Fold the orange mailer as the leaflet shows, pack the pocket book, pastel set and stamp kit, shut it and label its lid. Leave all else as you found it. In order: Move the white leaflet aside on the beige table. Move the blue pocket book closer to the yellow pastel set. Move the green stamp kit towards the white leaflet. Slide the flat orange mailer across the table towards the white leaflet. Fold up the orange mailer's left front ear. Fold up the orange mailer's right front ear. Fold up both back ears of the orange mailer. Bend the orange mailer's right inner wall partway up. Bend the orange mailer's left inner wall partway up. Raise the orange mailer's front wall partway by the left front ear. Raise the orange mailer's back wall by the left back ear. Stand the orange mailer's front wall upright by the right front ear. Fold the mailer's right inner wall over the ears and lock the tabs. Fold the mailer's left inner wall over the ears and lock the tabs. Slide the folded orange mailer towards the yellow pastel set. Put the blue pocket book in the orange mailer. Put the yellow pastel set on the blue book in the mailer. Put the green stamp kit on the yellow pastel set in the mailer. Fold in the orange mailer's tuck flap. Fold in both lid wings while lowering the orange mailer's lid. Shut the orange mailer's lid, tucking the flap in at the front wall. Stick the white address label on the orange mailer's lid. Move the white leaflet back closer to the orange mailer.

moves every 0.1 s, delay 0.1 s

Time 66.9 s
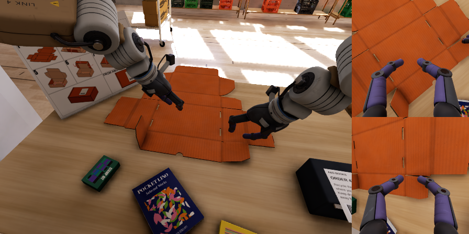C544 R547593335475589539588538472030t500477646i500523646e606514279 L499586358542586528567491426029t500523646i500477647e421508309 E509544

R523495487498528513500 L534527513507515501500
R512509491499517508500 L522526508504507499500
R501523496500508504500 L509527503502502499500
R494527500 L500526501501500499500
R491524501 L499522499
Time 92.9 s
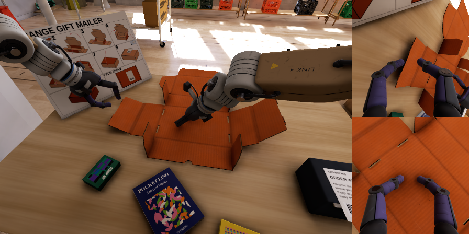C544 R507604359466584542578500562028t500477646i500522646e567522293 L442592372540584536581449528029t500523646i500477647e387519300 E509544

L502498500
Rt500494501 L503498501
hold
Ri500506502
hold
Rt500495502 L500499499
Ri500507502 L503509499
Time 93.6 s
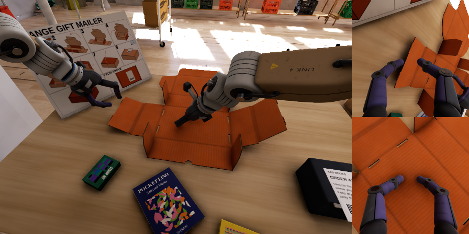C544 R507604360466584543578500562029t500476646i500521646e567522293 L443592372540584536581449528029t500523646i500477647e387519300 E509544

Ri500508502 L506523499
L511526498
L515520497
L519509496
Ri500508503 L521501495
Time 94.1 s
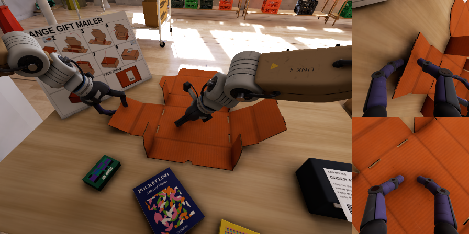C544 R507604359466584542578500562029t500477646i500522646e567522293 L448602372540584536582449528029t500523646i500477647e389524303 E509544

L518491496
L513482497
Ri500509503 L510473498
L510469497
Rt500494503 L514467497
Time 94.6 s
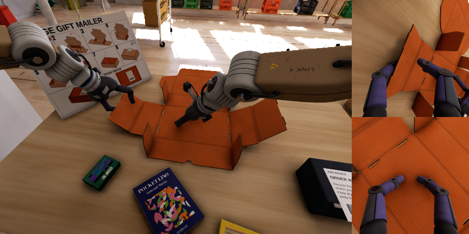C544 R507604359466584542578500562028t500477646i500522646e567522293 L455594371540584536581449528030t500523646i500477647e392521304 E509544

Ri500510503 L520464496e513478500
L525466495i500501499
Rt500493502 L528468494
L531472494i500502499
L534475493i500503499
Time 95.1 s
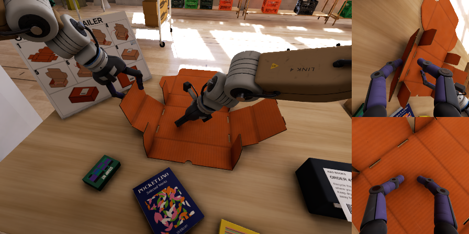C544 R507604359466584542578500563029t500477646i500523647e567522293 L466578369540584537581449528032t500523646i500475647e398511304 E509544

L538480493
Rt500492501i500510502 L540485493
L540490492i500504499
L540494492
L524484495
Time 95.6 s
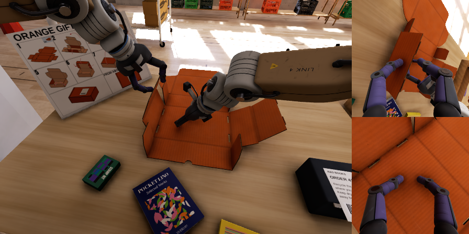C544 R507604360466584542578500562029t500476646i500522646e566522293 L485570365540584536582449528030t500523646i500476646e412505307 E509544

Rt500493502i500511503 L503468498
L488469494503508504500
Ri500512503 L485486484507518511500
L488502477511526515500i500499500e492487489
Ri500512503 L489507475512529517500i500498501
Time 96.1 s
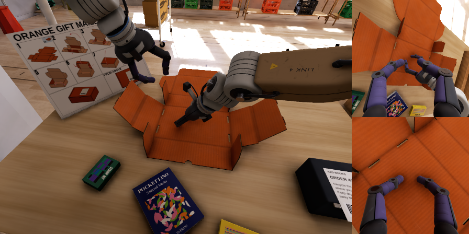C544 R506604360466584543578500562029t500476646i500522646e566522293 L485561361537586536589457511028t500523646i500479646e415499304 E509544

L489508474512529518500
Rt500494503 L489508473512529518500
Ri500513503 L489508473512530518500
L489508473511529518500
L492515471507513514500
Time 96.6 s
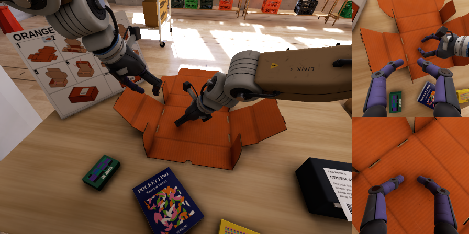C544 R506604359466584542578500562029t500477646i500523647e566522293 L479566348529588538589489455030t500523646i500477647e410493298 E509544

Rt500493502 L496526468500490508500
L500533465496475504500
L501534465495470502500e543497507
L501524474497478501500
L500510488498490501500
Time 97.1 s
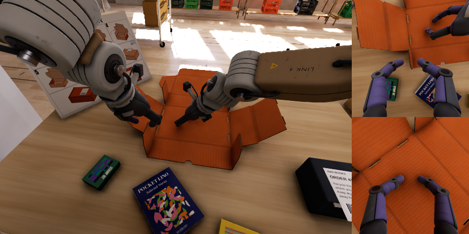C544 R506604360466584542578500563030t500477646i500523647e566522294 L476581331509591541598500478030t500523646i500477647e421490299 E509544

Rt500493501 L500501497499497500500
hold
hold
Ri500511503 L500512499t500498500i500503500
L499524499500501500500t500496500i500505500
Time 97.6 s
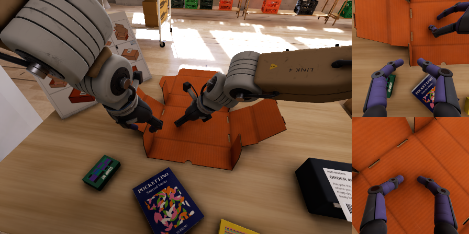C544 R506604360466584543578500562030t500476646i500523646e566522294 L476582330507591540599500483030t500523646i500477647e426490299 E509544

Rt500494502 L499526499t500496500i500505500
L499520499t500498500i500501500
Rt500495502 L500511499t500496499i500507498
Lt500498500i500502500
Lt500496499i500508498
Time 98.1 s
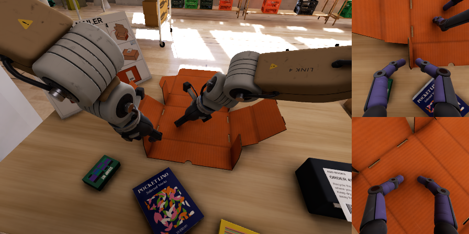C544 R506604360466584543578500562030t500477646i500523647e566522293 L476592330508591540598500482018t500518645i500483646e428497304 E509544

Lt500501501i500499501
Lt500500501
Lt500501501
hold
Li500499500
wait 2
Lt500494500i500505500
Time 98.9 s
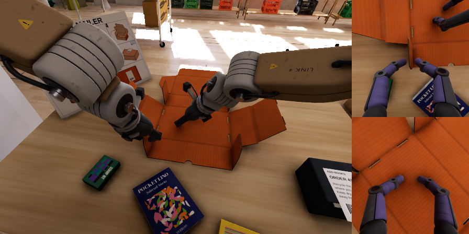C544 R506604360466584543578500562030t500477646i500523647e566522294 L476592330508591540598500482017t500517646i500483647e428497304 E509544

Rt500495502
Rt500495501 Lt500494500i500505500
Lt500494500i500506500
Ri500510503 Lt500495500i500505500
Lt500494500i500505500
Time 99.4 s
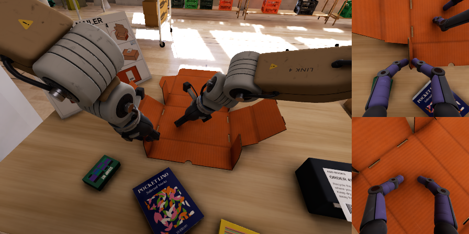C544 R506604360466584543578500562030t500477646i500523647e566522294 L476592330508591540598500482003t500509646i500490647e428497304 E509544

Rt500496502 Lt500499499
Lt500491495i500514493
L501496505t500484491i500526485
L503490514t500477486i500533478
Rt500496501 L505487522t500478487
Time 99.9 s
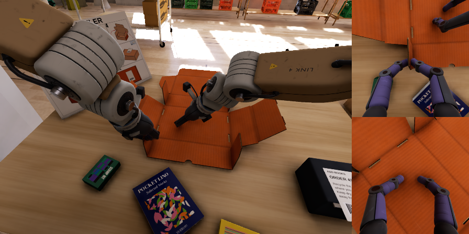C544 R506604360466584543578500562030t500477646i500524647e566522294 L476592331508591540598500482000t500507645i500493646e428497304 E509544

L506489526i500531480
Ri500509502 L506492529
L506495529t500479488
Ri500506502 L506501529
L507506528e511510506
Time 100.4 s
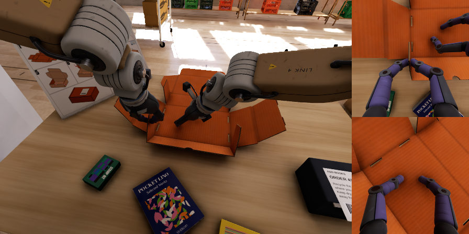C544 R506604360467584543578499562033t500477646i500526647e566522294 L479588345507592539598500482000t500506645i500493646e428498305 E509544

Ri500505502 L507512527
Ri500504502 L506516525
L504516518
L502511509
Ri500503501
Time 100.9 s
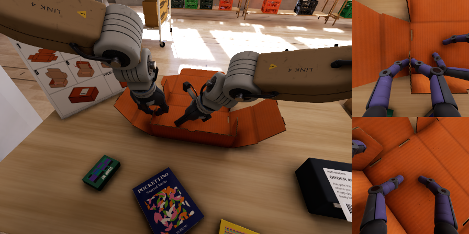C544 R506604360467584543578499562033t500476646i500525647e566522293 L482593357507591540598500482000t500506645i500493646e433503308 E509544

hold
hold
Rt500497501i500502501 L500499499
hold
Ri500501501
Rt500498501
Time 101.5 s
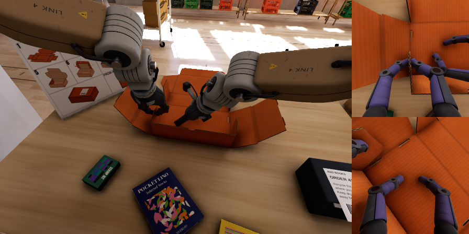C544 R506604360466584543578499562033t500476646i500525647e566522293 L482593357507591540598500482000t500506645i500493646e433504308 E509544

Ri500500501 L500499499
hold
Ri500499501
hold
Ri500498501
Lt500489495i500517492
Lt500501500i500499500
Ri500498500 Lt500503500i500497500
Ri500497500 Lt500504500i500496500
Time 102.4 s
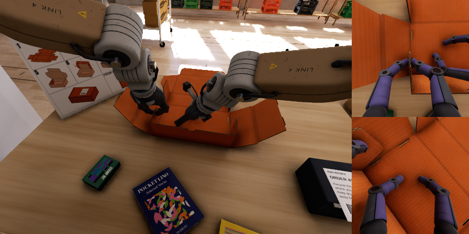C544 R506604360466584543578499562032t500476646i500525647e566522293 L482592357508591540598500482000t500507645i500492646e433504308 E509544

Rt500499500 Lt500508500i500492500
Lt500508500
Ri500496500
hold
Rt500500501 L502499509503500500500t500501501
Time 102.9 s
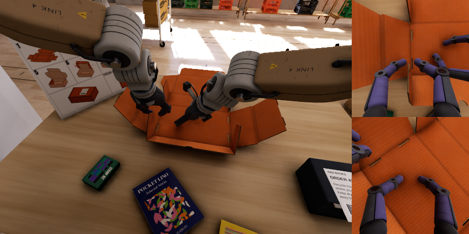C544 R506604360466584543578499562033t500475646i500524647e566522293 L482593357508591540598500482016t500517645i500484646e433504308 E509544

Ri500496499 L504501526510501498500
Rt500504499i500492498 L506502540515502497500e501521510
Rt500507498i500487496 L506501545517502497500e499523510
Rt500505499i500490498 L507499546516501497500
Ri500496499 L507499543515501497500
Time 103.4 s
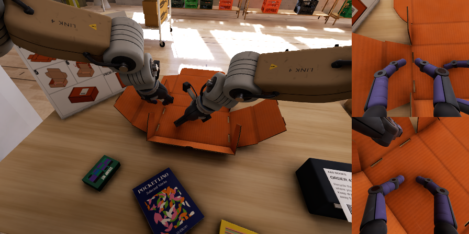C544 R506604359466584542578500562021t500479645i500517645e566522293 L484593374512581557598500480018t500517646i500483646e433510310 E509544

Rt500497502i500508503 L508500539512501498500e505525508
Rt500496502i500509502 L508503537509501498500
Rt500496502 L508504534506500498500
Rt500496502i500507502 L508504534505500499500e516527503
Rt500496502i500507502 L507503526504500499500e514524502
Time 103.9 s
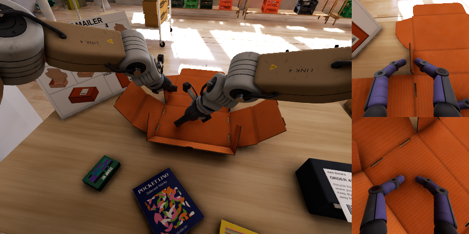C544 R506605359466584542578501562024t500478645i500519645e566522293 L488595394515571569598500479018t500517646i500483646e438521314 E509544

Rt500496502 L503502512e507514501
Ri500507502 Le502504500
Rt500495502i500508502 L500498499
hold
Ri500508502
Lt500494500i500504500
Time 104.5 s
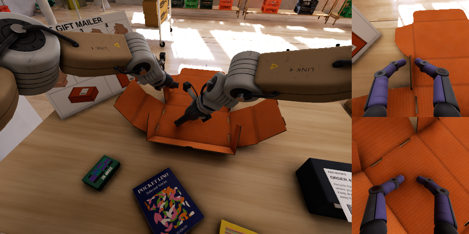C544 R506604359466584542578501562027t500478646i500522646e566522293 L489595399515569570598499479018t500517646i500483646e441526314 E509544

Rt500494502
Lt500494500i500504500
Ri500508503 Lt500494500i500504500
Lt500494500i500504500
Rt500494502 Lt500494500i500504500
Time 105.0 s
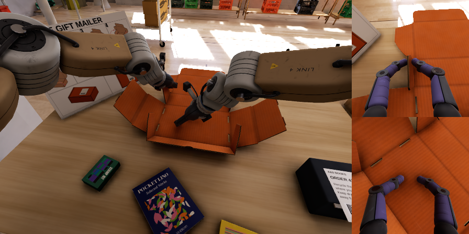C544 R506604359466584543578500562028t500477646i500522646e566522293 L489595399515569570598499479005t500509646i500488646e441526314 E509544

Li500505500
Ri500509502 Lt500495497i500507497
Lt500485492i500522489
Rt500494501 Lt500477485i500534478
Lt500474483i500536475
Rt500493501 Li500536475
Ri500510503 L500494493t500475484
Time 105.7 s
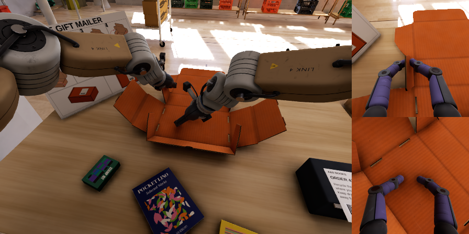C544 R506604359466584543578500562028t500477646i500522646e566522293 L489595399515569570598499479000t500504645i500491646e441526314 E509544

Rt500494502 L499487484500499501500
Ri500511503 L497484475
L496485470
L495489468
Ri500512503 L495494467
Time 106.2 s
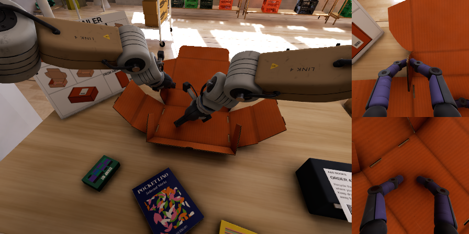C544 R506604359466584542578500563029t500476646i500522646e566521293 L488590390514569571598500480000t500504645i500491646e436520313 E509544

L495499466499500500500
L495505466
Rt500495502i500513503 L497509470
L499512476
L501511483
